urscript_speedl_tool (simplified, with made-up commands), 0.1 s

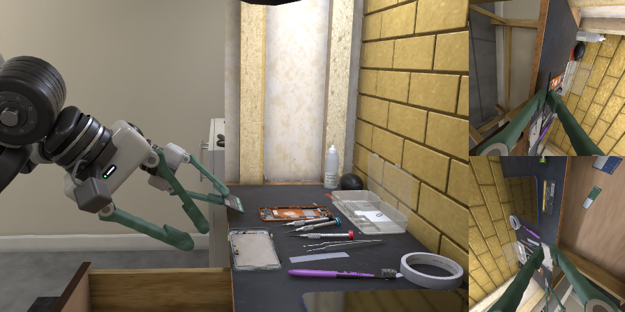R -56 214 503, 63 70 32, -67 71 -22, 13. L -26 296 894, 88 47 -5, 47 -88 4, 2. Camera 333, 0 22 97, 100 0 0

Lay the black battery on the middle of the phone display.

right: speedl(in_tool([0.000, 0.000, 0.000, 0.00, 0.00, 0.00]), a=5)
right: rq_move(228)
left: speedl(in_tool([-0.192, 0.105, 0.004, 0.44, -0.05, 0.01]), a=5)
left: rq_move(255)
